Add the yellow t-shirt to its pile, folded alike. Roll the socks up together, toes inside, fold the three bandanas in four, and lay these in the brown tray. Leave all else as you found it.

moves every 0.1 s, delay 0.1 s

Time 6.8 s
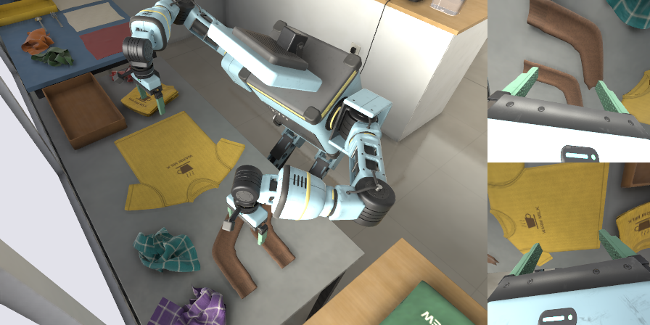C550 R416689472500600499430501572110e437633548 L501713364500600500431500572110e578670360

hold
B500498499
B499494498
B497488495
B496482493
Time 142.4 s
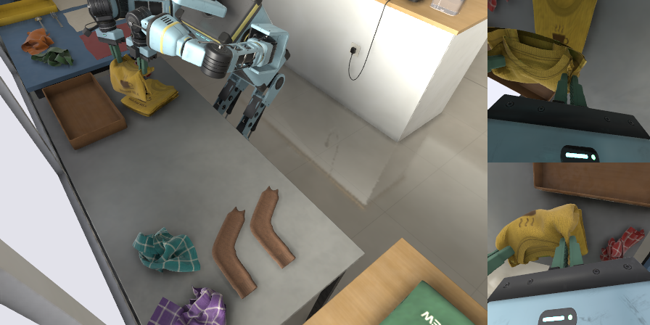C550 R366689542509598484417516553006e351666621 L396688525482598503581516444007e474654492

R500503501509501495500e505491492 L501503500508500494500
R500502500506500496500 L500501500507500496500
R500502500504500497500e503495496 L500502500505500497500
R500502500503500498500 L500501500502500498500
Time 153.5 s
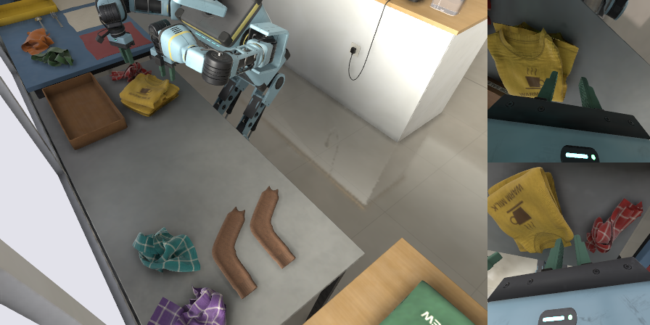C550 R366707569513599492418515555022e346671647 L415708545494600504584507447042e474660490

L493511510498499497500
L493512510498499497500
L493513509
L493513508
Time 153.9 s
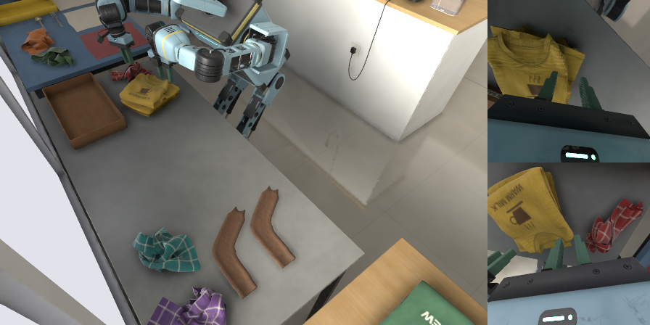C550 R366707569513599492418515555022e346671647 L411714550499600500586501449042e466661495

L495512506
L496511505
L497508503
L499505502
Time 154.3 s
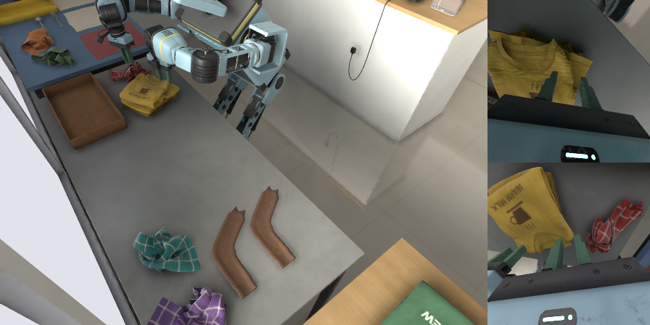C550 R366707569513599492418515555022e346671647 L409719552500600500586500449042e463664497

L500502501
hold
hold
L500501500
L500502500
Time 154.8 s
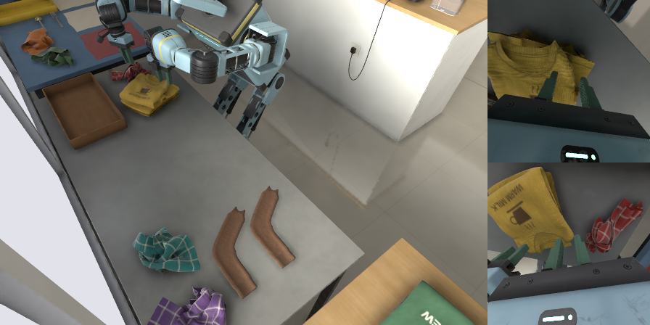C550 R366707569513599492418515555022e346671647 L408720553499600500586501449042e462664497

L500503500
L499505500500500499500
L499508500e499500501
L499509500e499500501
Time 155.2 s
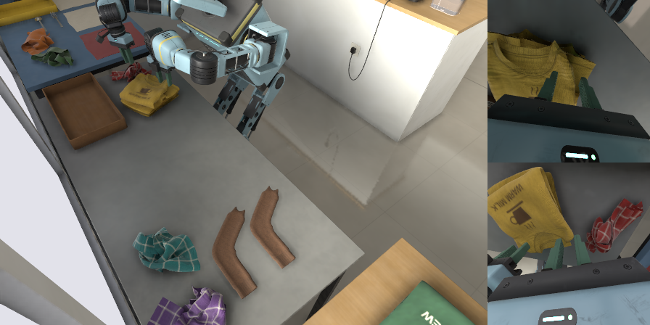C550 R366707569513599492418515555022e346671647 L408722553500600500586500449042e462665497

L500509500e498504501
L500509501
L500508501
L499506500
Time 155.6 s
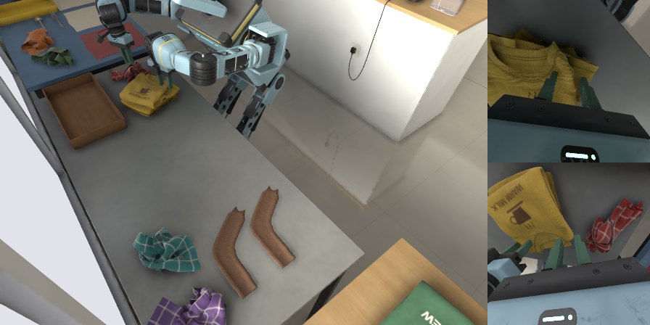C550 R366707569513599492418515555022e346671647 L408726553500600500586500449042e462667498

L499504500
L500503500
hold
hold
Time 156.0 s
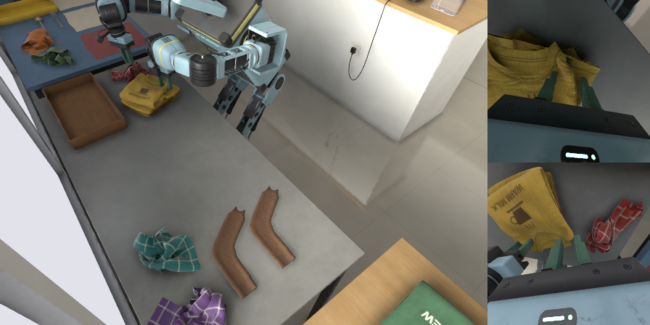C550 R366707569513599492418515555022e346671647 L408728553500600500586500449042e461668498

hold
L500500500500500500497
hold
L500500500500500500497
hold
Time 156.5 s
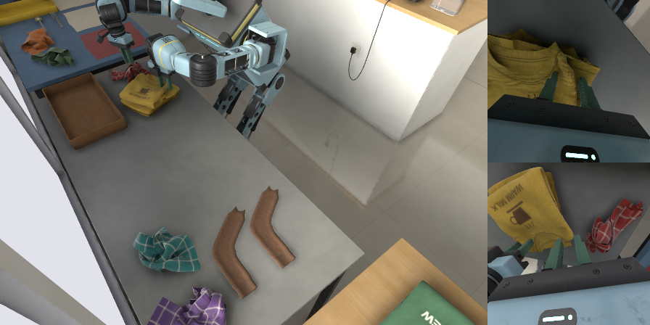C550 R366707569513599492418515555022e346671647 L408728553500600500586500449039e461668498

L500500500500500500497
hold
hold
hold
L500500499500500500497
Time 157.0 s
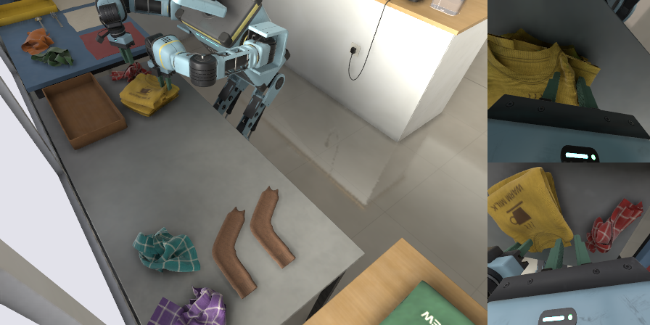C550 R366707569513599492418515555022e346671647 L408728553500600500586500449033e461668498

hold
L500501500500500500497
hold
L500500500500500499497
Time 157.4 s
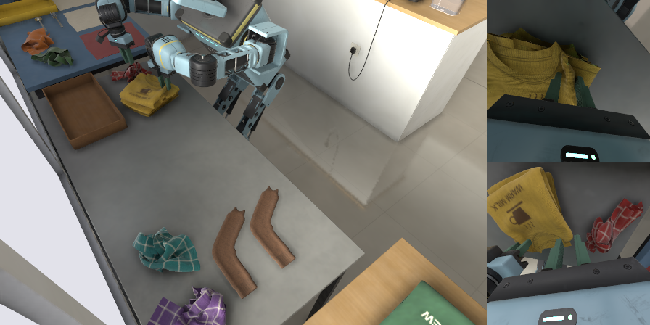C550 R366707569513599492418515555022e346671647 L408728553500600500586500449027e461668497

hold
hold
hold
L500501500500500500497
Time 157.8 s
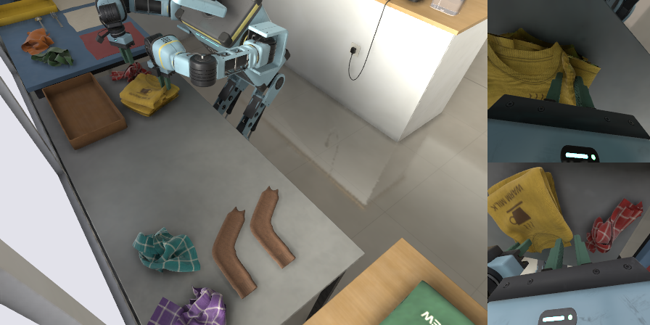C550 R366707569513599492418515555022e346671647 L408728553501600500586500449024e461668498

hold
L501500500500500500497
hold
L500500500
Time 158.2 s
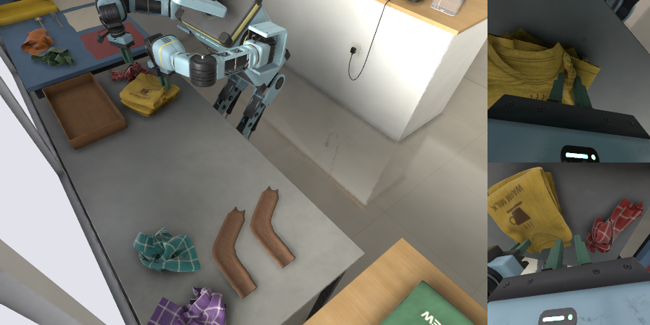C550 R366707569513599492418515555022e346671647 L408728553501600501586500449019e461668498

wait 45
L500500500500500500497
hold
L500500500500500500497
hold
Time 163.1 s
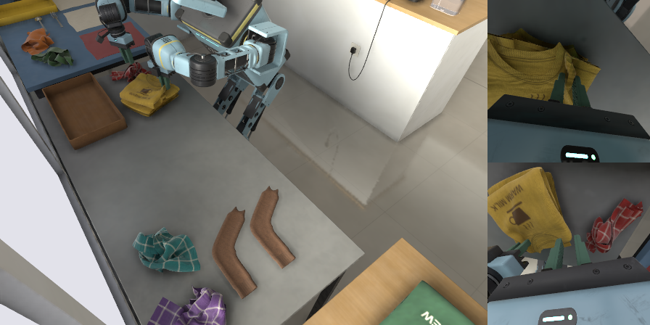C550 R366707569513599492418515555022e346671647 L408728553501600501586500449016e461668498

L500501500500500500497
hold
hold
hold
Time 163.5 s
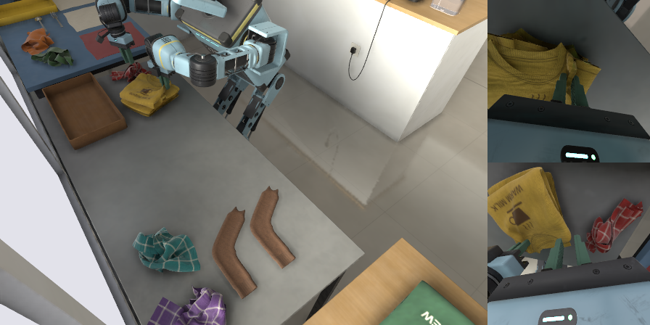C550 R366707569513599492418515555022e346671647 L408728553500600501586500449011e461668498

L501500500500500500497
L500500500500500500507
L500500500500500500497
L500500500500500500497
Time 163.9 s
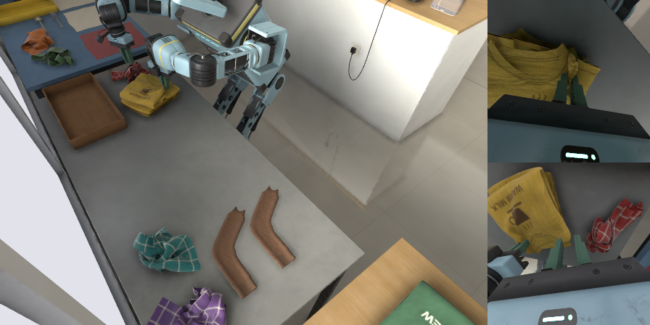C550 R366707569513599492418515555022e346671647 L408728553500600501586500449008e461668498

hold
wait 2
L500501500499500500507
hold
L500500500500500500500
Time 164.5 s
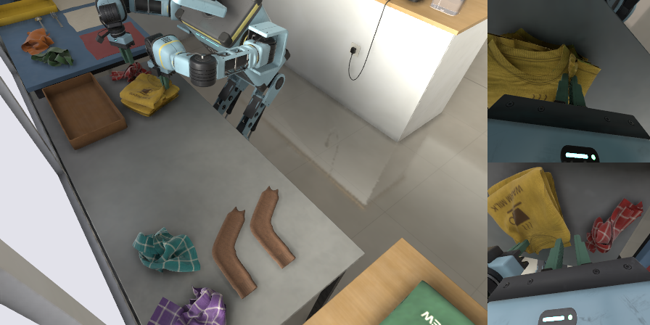C550 R366707569513599492418515555022e346671647 L408728553500600500586500449004e461668498

hold
L501500499
hold
L501499499
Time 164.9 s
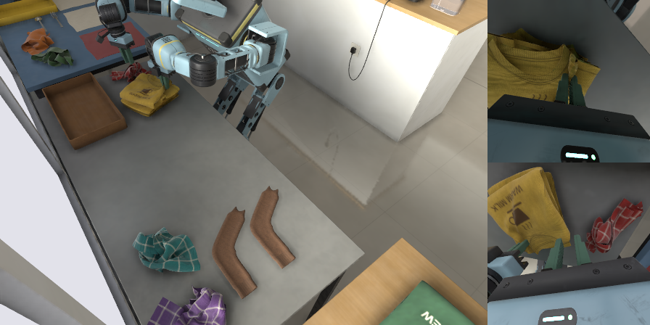C550 R366707569513599492418515555022e346671647 L408727553500600500586500449004e461668498

L502498498
L503497497
L504497496
L505497496
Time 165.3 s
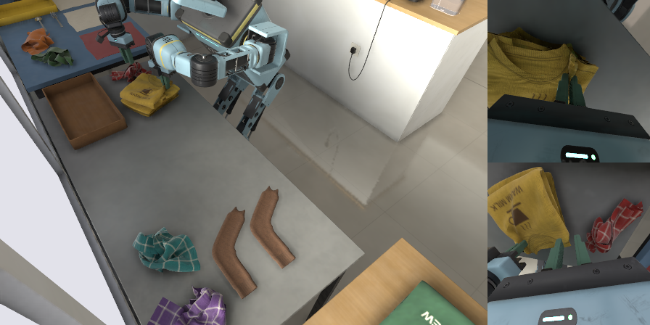C550 R366707569513599492418515555022e346671647 L409727552500600500586500449004e462667497

L506499496500501500500
L506500496500502500500
L506500495500503500500
L506500495
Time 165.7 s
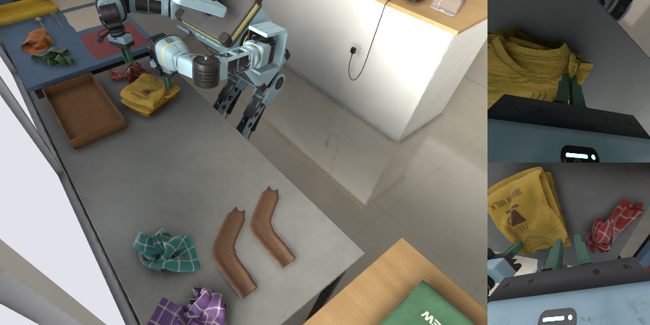C550 R366707569513599492418515555022e346671647 L411726550500600500585500447004e464667495

L507500496500502500500
L506500496500502500500
L505501496500502500500
L504501497
